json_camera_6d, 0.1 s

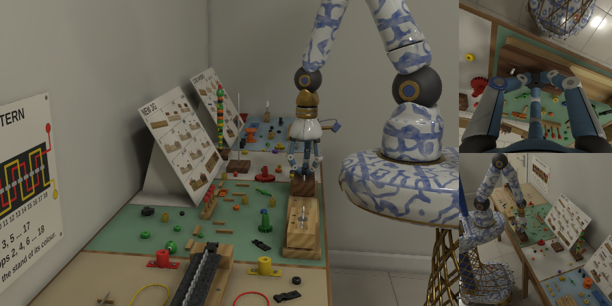R 210 45 1390, 0 96 27, -30 26 -92, 12, tips 0 -14 145, 13 7 146, -12 7 146. Base. Camera 503, -1 -96 -27
{"arm": {"position": [0.210, 0.045, 1.390], "rotation": [0.953, 0.079, -0.291, -0.302, 0.261, -0.917], "gripper": 0.012, "thumb": [0.000, -0.014, 0.145], "index": [0.013, 0.007, 0.146], "middle": [-0.012, 0.007, 0.146]}, "base": [0.000, 0.000, 0.000]}

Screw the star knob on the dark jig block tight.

{"arm": {"position": [0.210, 0.044, 1.388], "rotation": [0.694, 0.195, -0.693, -0.720, 0.193, -0.667], "gripper": 0.016, "thumb": [0.000, 0.009, 0.131], "index": [-0.017, -0.008, 0.123], "middle": [0.016, -0.011, 0.122]}, "base": [0.000, 0.000, 0.000]}
